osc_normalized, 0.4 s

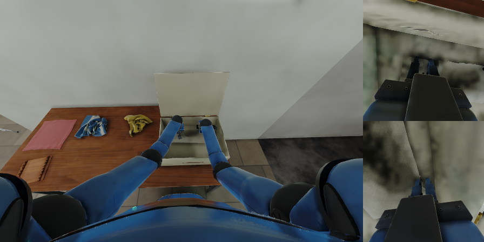R 646 -180 30, 44 0 -90, 90 0 44, 14. L 628 6 27, 24 -1 -97, -1 -100 0, 24. Base. Camera 104 -3 874, 60 -3 -80, -4 -100 0

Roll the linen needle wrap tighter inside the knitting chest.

[0.008, 0.001, 0.082, 0.016, 0.014, -0.028, 0.54, 0.000, 0.001, 0.023, 0.000, 0.000, 0.000, 0.49, 0.000, 0.000, 0.000]
